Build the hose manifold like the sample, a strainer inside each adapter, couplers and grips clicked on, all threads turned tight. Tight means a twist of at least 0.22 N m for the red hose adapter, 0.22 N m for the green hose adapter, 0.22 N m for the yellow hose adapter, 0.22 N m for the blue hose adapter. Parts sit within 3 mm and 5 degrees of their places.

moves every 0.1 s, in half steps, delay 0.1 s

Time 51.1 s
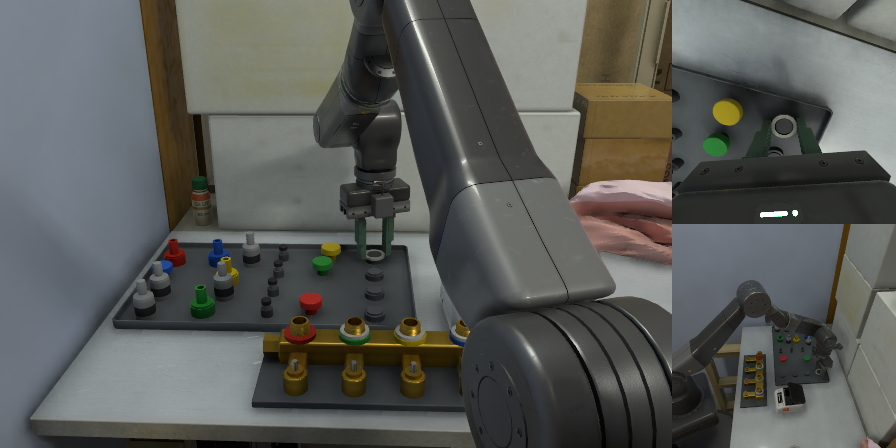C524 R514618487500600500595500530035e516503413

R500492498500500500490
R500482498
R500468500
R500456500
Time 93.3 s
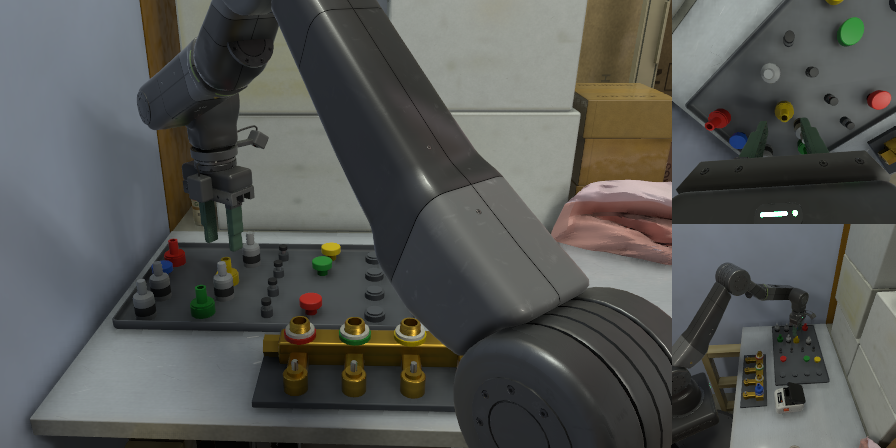C524 R453604468500600500579500439046e487499395

R502498498
R502502500
R502522500
R502544500
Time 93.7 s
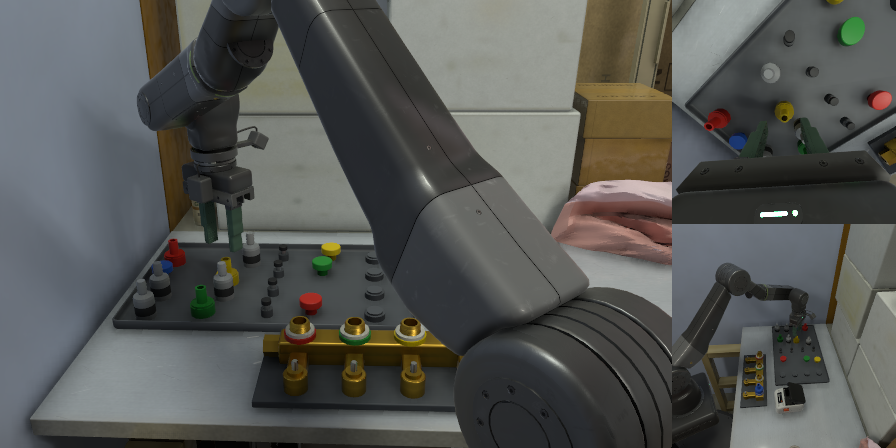C524 R453604468501600500580500439046e487499395

R502558498
R502558498
R502546498
R502528500
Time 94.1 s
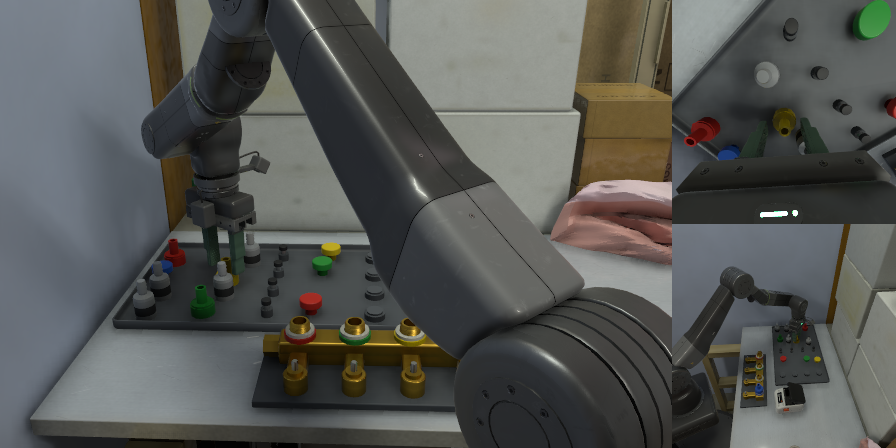C524 R453616468501600500579499439046e485504399

R502512498
R502502498
hold
R502498500
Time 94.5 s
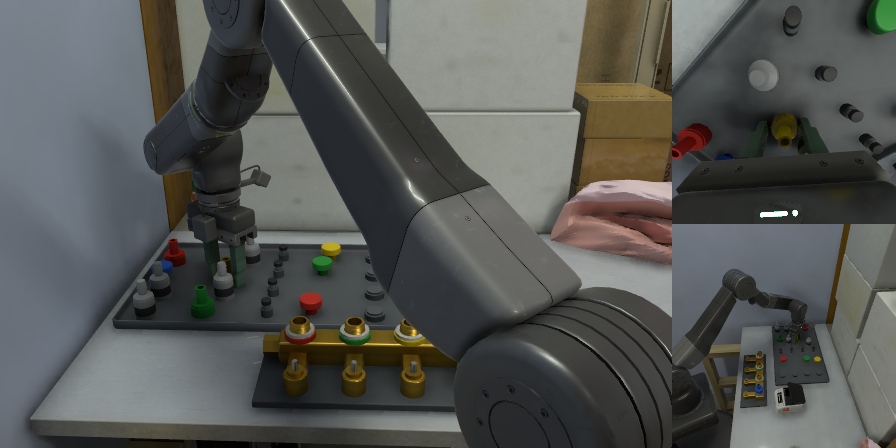C524 R453620468501600500579500439046e484506400

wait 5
R502498500500500500460
R502498500500500500460
R502498500500500502460
R502498498500500502465
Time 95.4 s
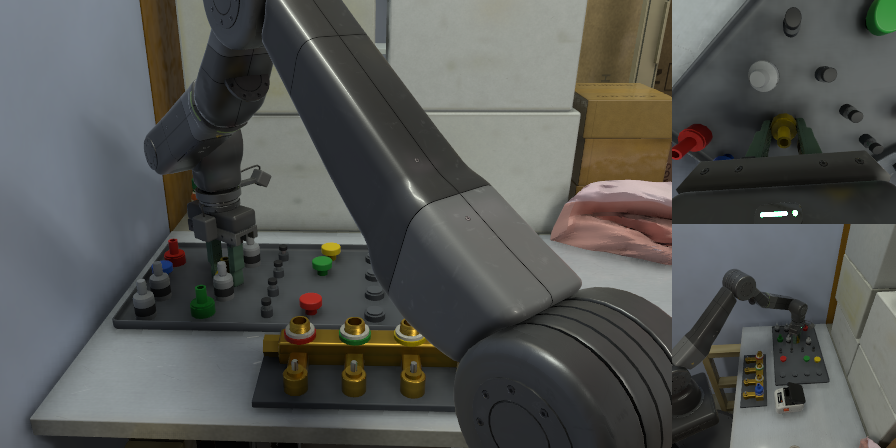C524 R453620468501600500579500439035e484506400

hold
hold
R502482500
R502456500
R504428497500496500500
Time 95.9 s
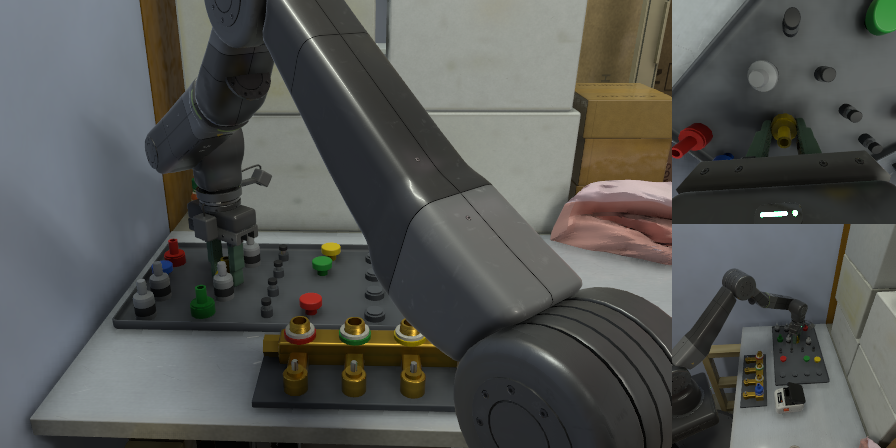C524 R453619468500600500579500439035e484506399

R507410495500490500500
R514404489500480500500
R523410480500470500500
R535426470500466500500
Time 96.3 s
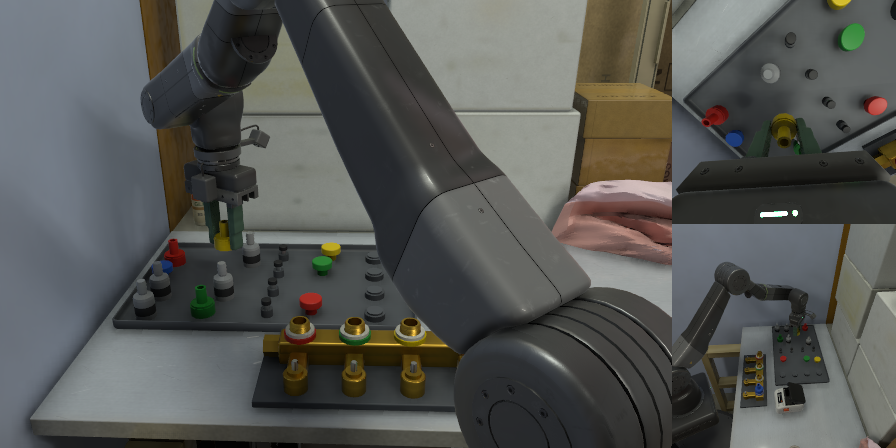C524 R454603468500600500583500444035e489496394

R552444459500466498500
R562464449500466498500
R567478444498466500500
R569486443498464500500
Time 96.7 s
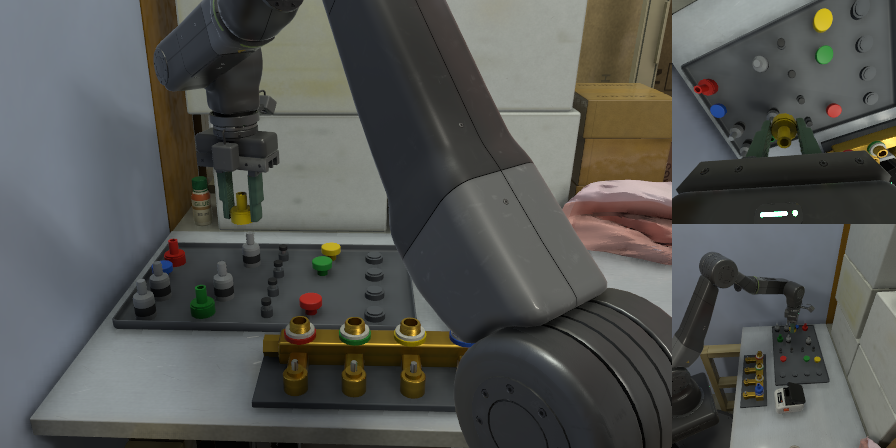C524 R465588459500600501595500470035e498484384

R569490443500464500500
R569490441500466500500
R571488441500466500500
R571490441500464498500
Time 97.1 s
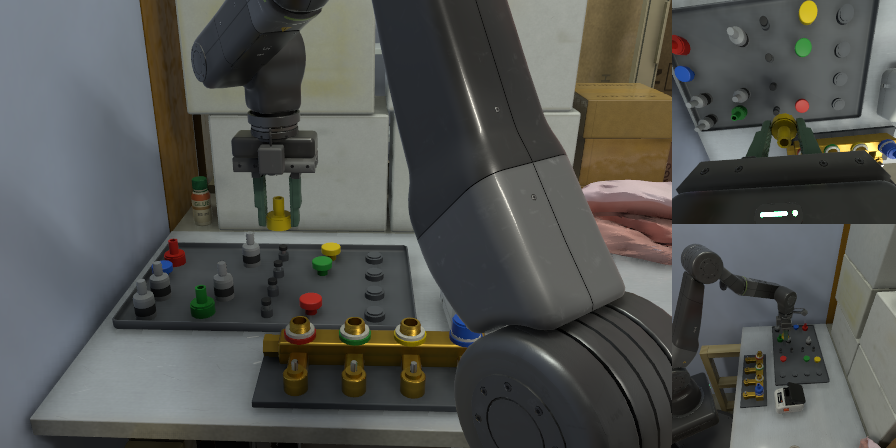C524 R480586446500600500600500497035e507474375

R569492441500464498500
R569492441500466500500
R569494441498466500500
R569498441500466500500
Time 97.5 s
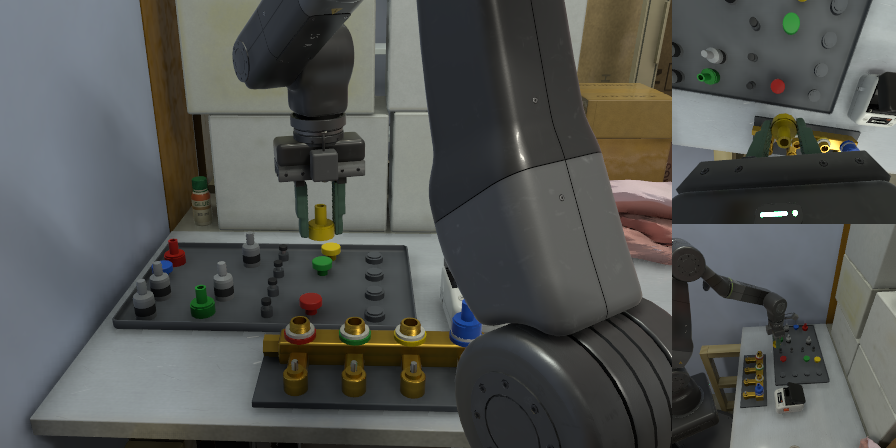C524 R495584433500600501597500524035e517467364

R569504441500466498500
R569512443500464498500
R566524446500464500500
R558538449500466500500
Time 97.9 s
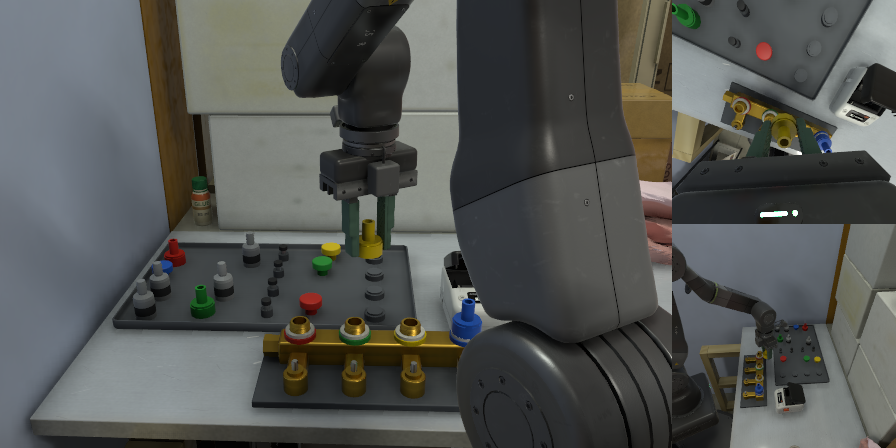C524 R510585421500600501587500549035e525463355

R549554457500466498500
R534560472500470498500
R518556485500478500500
R505538495500488500500
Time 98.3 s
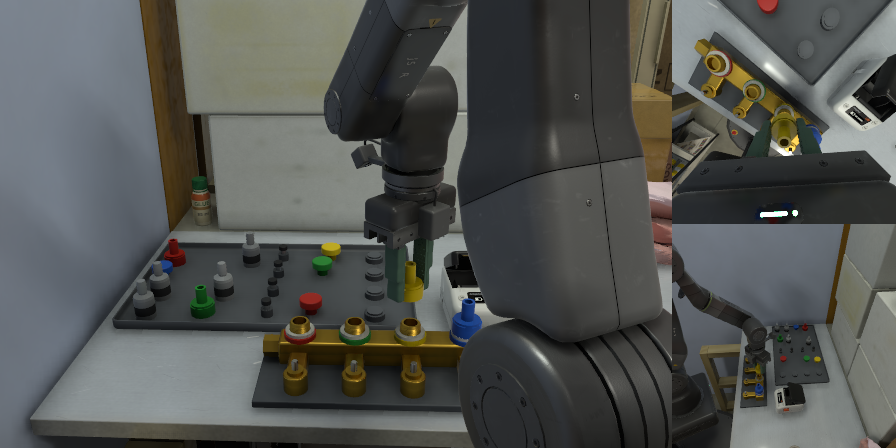C524 R521596412500600500572500569035e526463357

R502516498
hold
hold
hold
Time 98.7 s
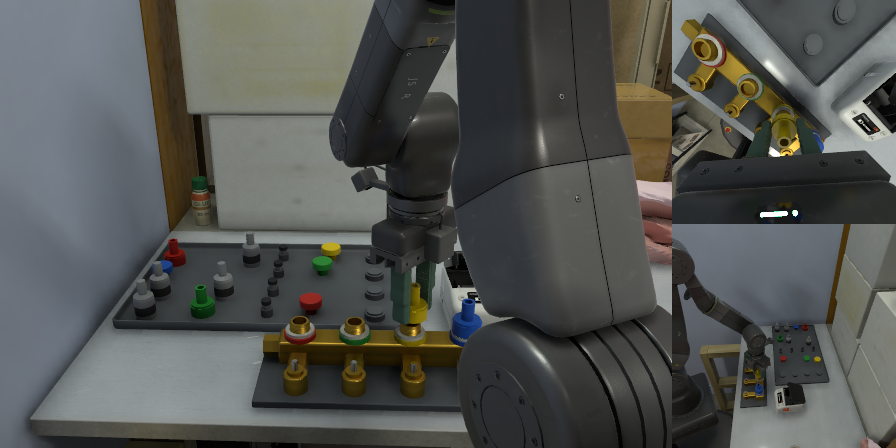C524 R522601411500600500569500573035e524465362

hold
R500500500
R498500500
hold
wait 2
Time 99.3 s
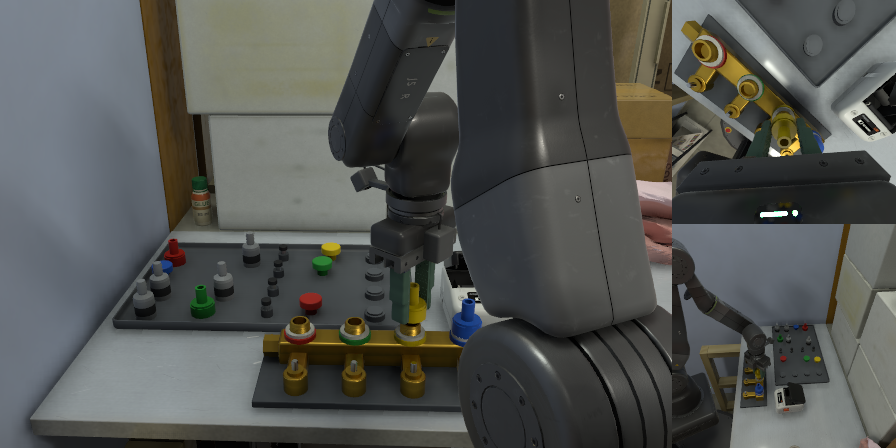C524 R522602411500600500569500573035e524465362

R500506498
R500512498
R500512500
R500510500
R500510498
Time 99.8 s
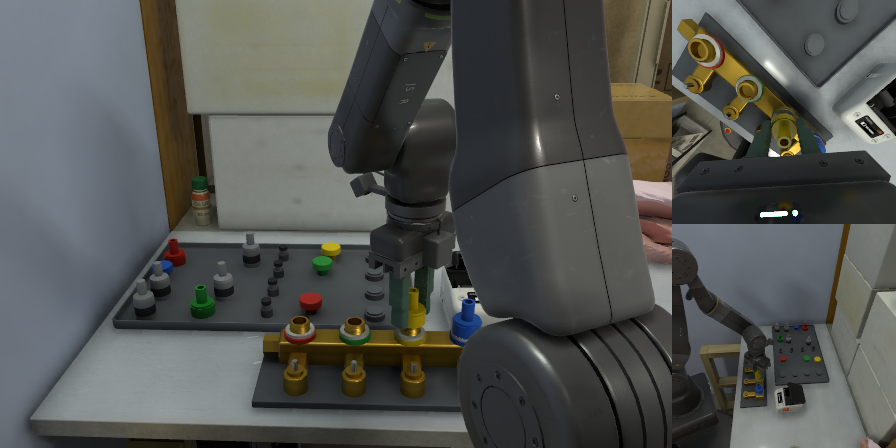C524 R522604411500600500569500573035e523465364

R500508498
R502508498
R502506500500506500500
R502504500500540500500
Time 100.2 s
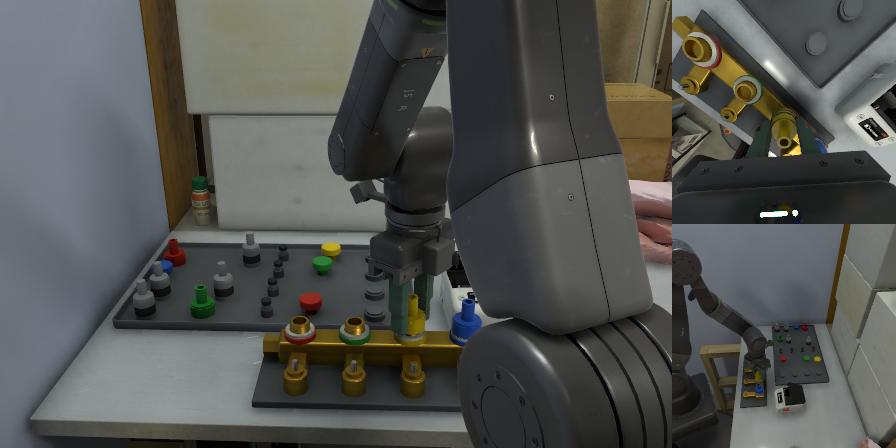C524 R521606411500600501569500573035e523466366

R502504500500578500500
R502504500500596500500
R500504500500598500500
R500504500500598500500
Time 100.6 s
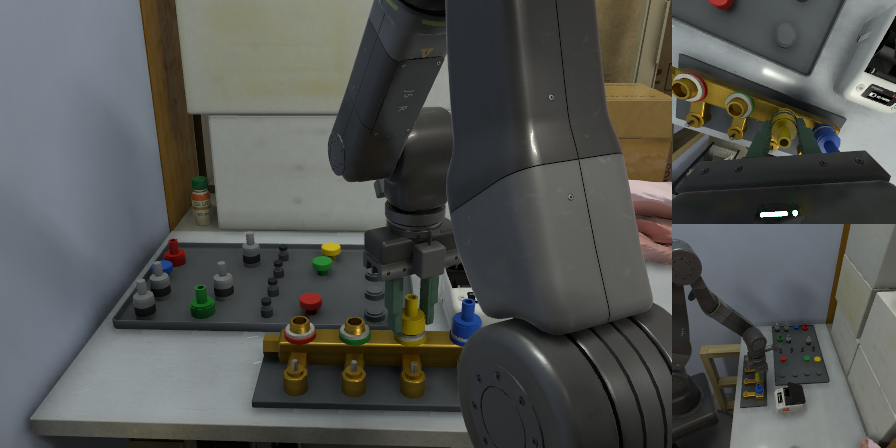C524 R522606411500600500595500532035e523466366

R500504500500600500500
R500504500500600500500
R500504500500600500500
R500504500500600500500
